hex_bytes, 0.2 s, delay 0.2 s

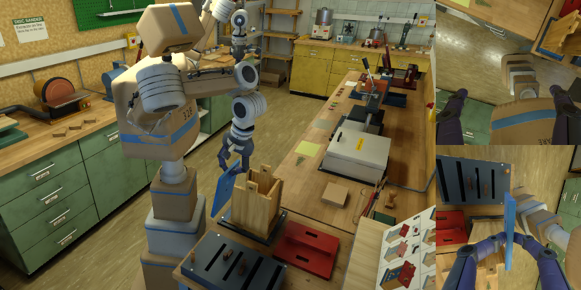R 39 512 718, -17 97 19, -84 -24 49, 2, tips 0 -8 144, 0 11 146. L 85 386 1193, 0 100 0, -14 0 -99, 126, tips 0 75 146, 0 -74 147. Base. Camera 813, 0 51 86, 100 -1 0

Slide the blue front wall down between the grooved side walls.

56B79B82375280380EFFF8008008008008008008057FA802800800800000800800800800800800800800800
